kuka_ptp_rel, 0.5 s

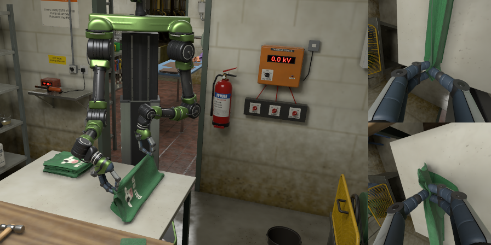R joints 7 16 77 62 -74 101, 631 -141 944, 18 37 -91, -41 -82 -41, 0, tips 0 -10 144, 12 4 146, -12 5 146. L joints -54 -21 126 12 -93 119, 254 42 944, 25 33 -91, -37 -83 -41, 0, tips 0 6 144, 12 -7 146, -12 -7 146. Torso joints 749. Base. Camera 2044 -66 1768, -93 15 -33, 15 99 4

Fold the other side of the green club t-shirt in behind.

R: PTP_REL {A1 2.40, A2 -0.57, A3 -3.20, A4 2.25, A5 -0.41, A6 -4.89}
L: PTP_REL {A1 -3.38, A2 2.12, A3 -5.08, A4 -0.66, A5 1.84, A6 3.17}
